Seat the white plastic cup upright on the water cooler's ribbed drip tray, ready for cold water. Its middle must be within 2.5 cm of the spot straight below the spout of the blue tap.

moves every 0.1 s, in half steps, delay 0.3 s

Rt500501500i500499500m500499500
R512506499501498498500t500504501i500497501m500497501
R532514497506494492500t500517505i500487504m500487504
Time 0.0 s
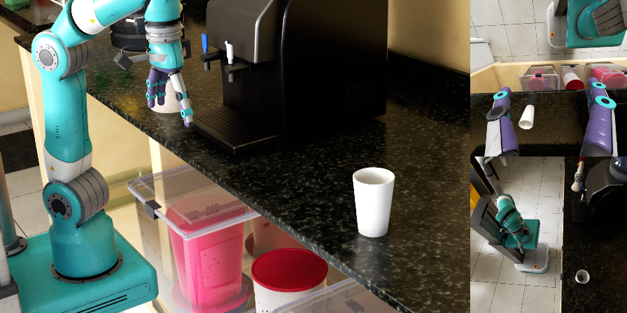C524 R466618567500600500448500585106t500437622i510562623m490562623e416596592

R559526496510490485500t500505502i500496501m500496501
R580536497515488477500t500516503i500487503m500487503
R592540496518486474500t500494496i500504497m500504497
R598542494519486472500t500504500i500497500m500497500
R600544494519488472500t500492497i500506498m500506498
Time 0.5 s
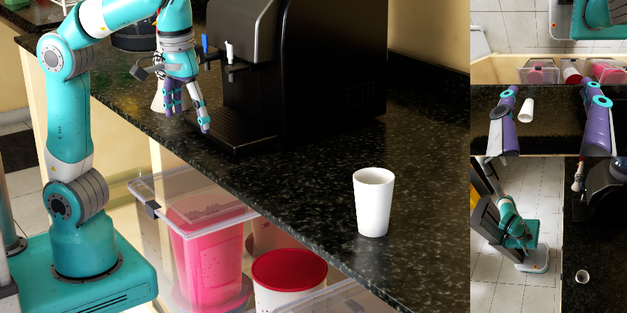C524 R480624566512599510441499581087t500450626i510552626m490552626e420597590

R600544496520488474500t500493498i500505498m500505498
R600544496522490473500
R600544494522492473500
R598544494522492473500
R598546494522494473500
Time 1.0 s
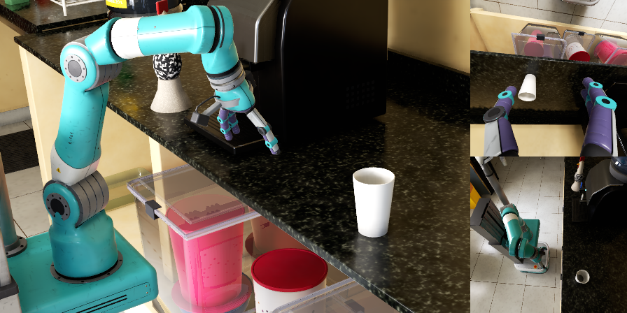C524 R505635565530591529433499574101t500442623i510557624m490557624e434600581

R598546494522496475500
R593544493523496477500
R578538496519496480500
R555528497514500484500
R532516497508500490500
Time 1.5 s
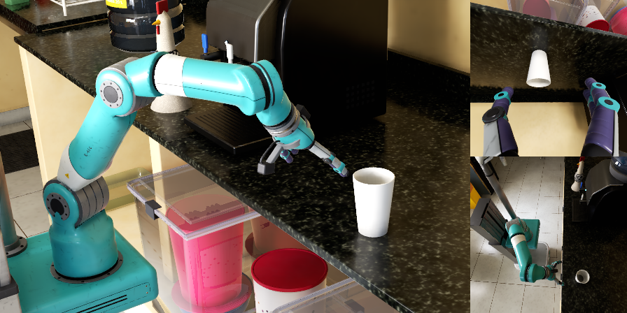C524 R532647564546575548428499569104t500440622i510558623m490558623e450611571

R512506499503500495500
hold
hold
R508512512t500505500i500495500m500495500
R517528524
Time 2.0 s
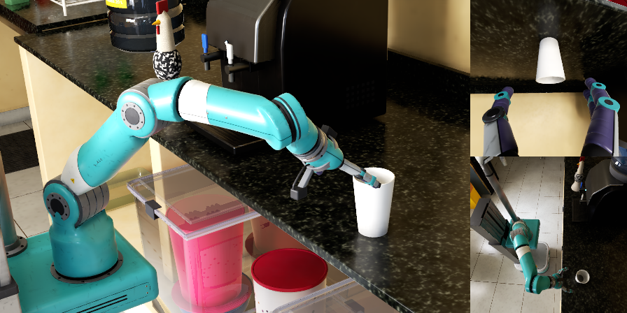C524 R540651564551567554428500569104t500440622i510558623m490558623e455617568

R528542534t500505500i500495500m500495500
R534548541t500503500i500496500m500496500
R537552544t500502500
R538552541t500502500
R535546536i500497501m500497501
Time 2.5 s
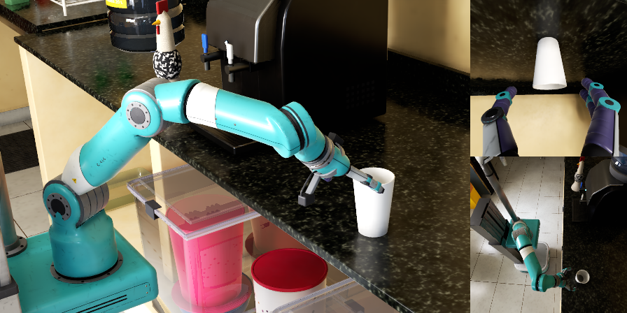C524 R546659571551567554427500569092t500446623i510552623m490552623e459618570

R529540529i500499500m500499500
R521528523t500503500i500497500m500497500
R514518515t500500499i500501500m500501500
R506510509
Rt500499500i500502500m500502500
